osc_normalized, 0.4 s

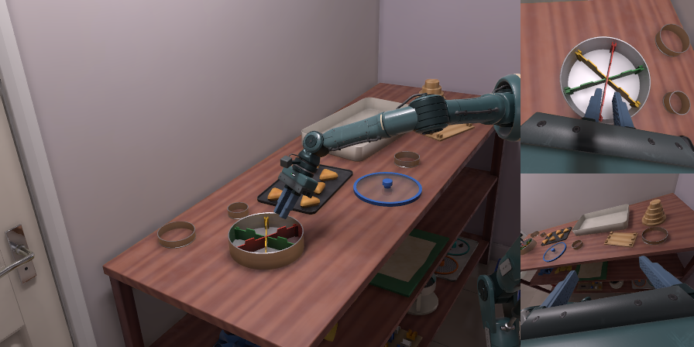R 444 -132 269, 32 83 -45, 91 -40 -9, 110. L -73 860 96, -29 51 -81, 87 50 0, 20. Base. Camera -1384 842 864, 90 5 -44, 2 -100 -7

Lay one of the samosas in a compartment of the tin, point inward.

[0.000, 0.000, 0.000, 0.000, 0.000, 0.000, -1.00, -0.002, -0.001, 0.003, 0.000, 0.000, 0.000, 0.63, -0.020, 0.031, 0.008]
